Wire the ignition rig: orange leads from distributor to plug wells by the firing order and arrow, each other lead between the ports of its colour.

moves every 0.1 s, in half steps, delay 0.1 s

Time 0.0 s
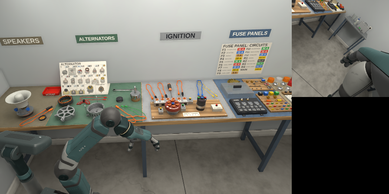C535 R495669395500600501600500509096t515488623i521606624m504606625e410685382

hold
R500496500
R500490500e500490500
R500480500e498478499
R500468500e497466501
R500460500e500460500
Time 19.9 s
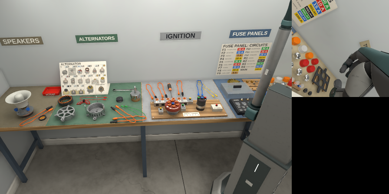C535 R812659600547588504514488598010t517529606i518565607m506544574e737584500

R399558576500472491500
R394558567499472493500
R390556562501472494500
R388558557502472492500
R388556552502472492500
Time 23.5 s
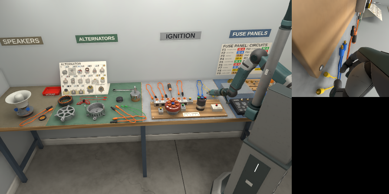C535 R645747611518557580402500521010t517529606i518565607m506544574e677630542

R514530502
R510532503500502500500
R504526502
hold
R501502498
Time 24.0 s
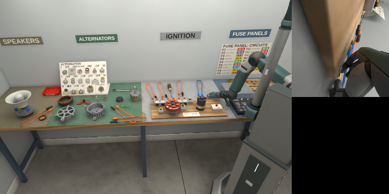C535 R646754611519557580403500523010t517529606i518565607m506544574e677635544

hold
hold
hold
R500500500t501501500i500499500
Rt500505500i500495500
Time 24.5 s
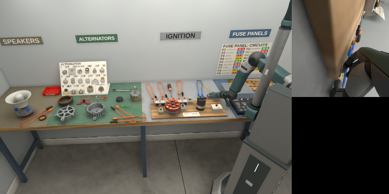C535 R647754611519557580403500523010t517529606i518565607m506544574e677635544

hold
Rt500504500i500495500
Ri501495500
Ri500500499
Rt500499499i500498499m500500499
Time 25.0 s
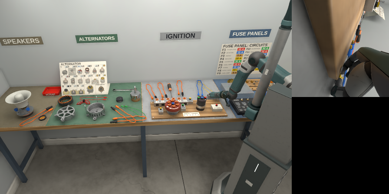C535 R646754611519557580403500523004t517533607i518560608m506544574e677635544

Rt501501498i501497498m500500497
hold
Rt501502499i501496499m500500497
Rt500502500m500500497
Ri500496499m500500497
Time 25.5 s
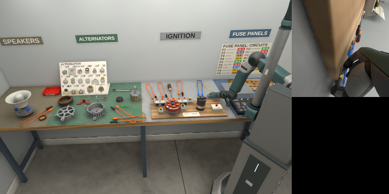C535 R646754611519557580403500523003t518534605i519559608m506544571e677635544

Rt500502500m500500497
Rt500503499i500496498m500500497
Ri501496498m500500497
R500500500495502502500m500500497
R499500502481510507500
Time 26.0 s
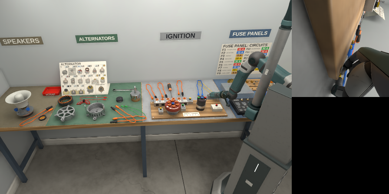C535 R646754611519558579403500523002t518535605i518558608m506544566e677635544

R501500503468516511500i501495498
R502500501461522512500t500502500
R502502501460524514500
R502502501464528516500
R502502501464532518500
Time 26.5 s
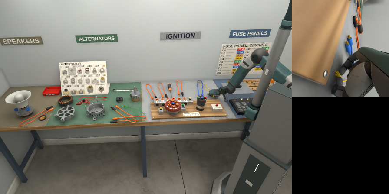C535 R647755611523582553409499541001t518535605i519557608m506544565e679630543

R502502501465536521500
R502502501466540524500
R504502502470544525500
R504502502471548528500
R504502500474552532500
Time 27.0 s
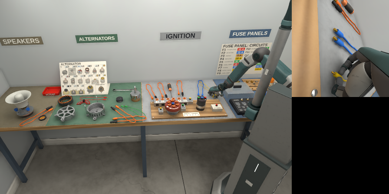C535 R647755610516597516430500572000t517535606i519557608m506544565e681628543

R503502499479556534500i500497499
R503502499483556536500i500498499m500500501
R504502500484556537500m500500502
R504502500488554539500
R503502499494550539500i501497498m500500501
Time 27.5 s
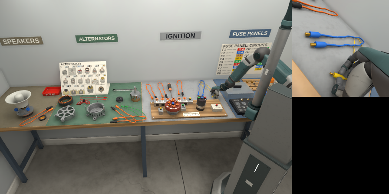C535 R646756609485599496476500597000t517535606i519556608m506544566e683628544

R503502499498546541500t501503499i501496498m500500499
R501502498501542540500
R501502498502538541500
R501502498505530536500i500497499
R503502499504516520500m500501499
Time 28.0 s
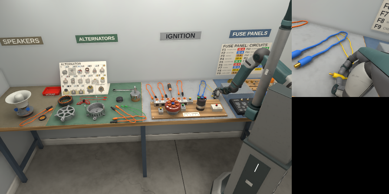C535 R645756609449586508517500599000t517535606i519556607m506544565e684630545

hold
hold
hold
Rt501508497i501493497m500499501
Rt502514493i503488493
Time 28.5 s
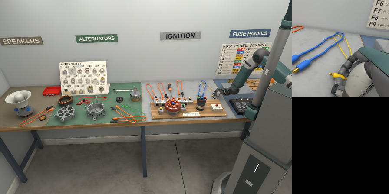C535 R645756609445583511521500598000t518535606i519556607m506545564e684631546

Rt502518490i503484490m500499500
Rt502518489m500501499
Rt501516491i503485491m500501498
Rt501517489i503483489
hold
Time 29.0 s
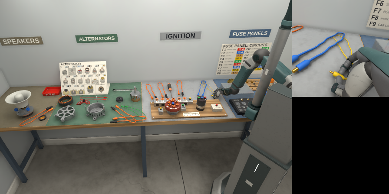C535 R645756609445583511521500598000t519537606i519555607m506545564e684631546

Rt501513492i502488492m500499502
Rt499504497i500498497m500499507
Rt499497500i499505500
Rt499496500i499506500m500500506
Rt499496501i499506501m500501504
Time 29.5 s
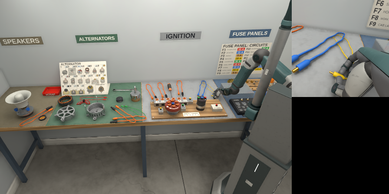C535 R645756609445583511521500598000t518536606i519558607m506544569e684631546

Rt499497501m500500502
Rm500500503
Rt499498501
hold
Rt500502499i500498499
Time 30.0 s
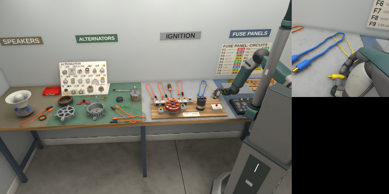C535 R645756609445583511521500598005t518533606i518562608m506544574e684631546

Rt501506498i501495498m500500497
Rt501510496i502491496
Rt501514493i502487494m500500497
Rt501513493i502488494m500500497
Rt500508495i501492496m500500497
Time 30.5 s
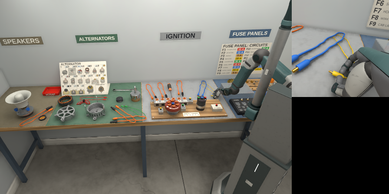C535 R645756609445583511521500598000t519538605i518558606m506544571e684631546

Rt500505498i501495498m500500497
Rt499505497i501494497m500500497
Rm500500497
Rt500506497i501493497m500500497
hold
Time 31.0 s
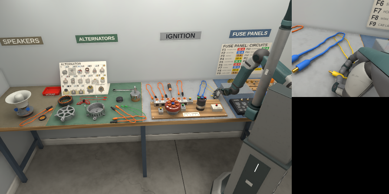C535 R645756609445583511521500598000t519538605i518558607m507544566e684631546

Rm500500497
hold
hold
R500490500
R498476499503498499500
R496440498509488491500
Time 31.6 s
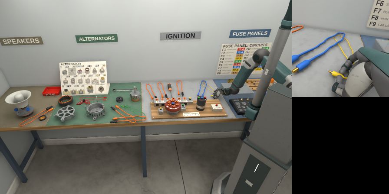C535 R645755609445583511521500598000t519538606i518558607m507544563e684631546

R494408499516478481500
R494394499520474476500
R492394498521472475500
R487400498525470472500
R483412498526466468500m500501500
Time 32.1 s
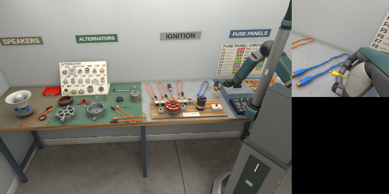C535 R645732609457589515500483599000t519538606i518558607m507544563e687613536

R480432499529466467500
R479452498530466466500
R476468499530466466500
R474478499533466465500
R475484497533466465500
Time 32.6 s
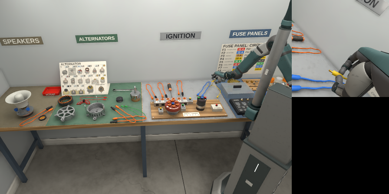C535 R640715610479593531461464585000t519538605i518558607m507545563e688603528

R475488497533468465500t500508496i502492496
R475492497534470466500t500507497i502493497
R475494497534470466500t500508496i502492496
R475492497535470464500t500507496i501493496
R477492498537472465500
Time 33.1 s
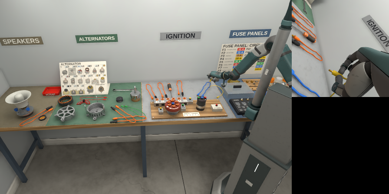C535 R634712610497583556426460554000t519538606i520558608m507545563e685604526

R477494498537474465500
R477496498537474465500t500509495i501491495
R479494498540476464500t500508496i501492496
R479494497540478464500t500509495i501491495
R479494498540478464500t500508496i501492496
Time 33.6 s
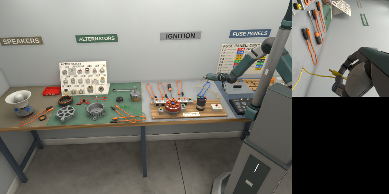C535 R628709611504557582405476521000t519539606i519558607m507545563e681607527

R480494499538482467500t500507496
R487498498523488480500i501493496
R496500498508496493500
hold
hold
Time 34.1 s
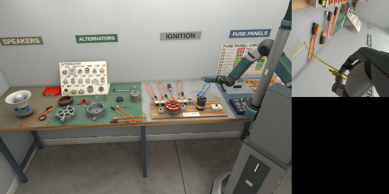C535 R624707611503533594400496504000t519538606i519558608m507545563e677610527

hold
hold
B497500498
B490500494
B482500489
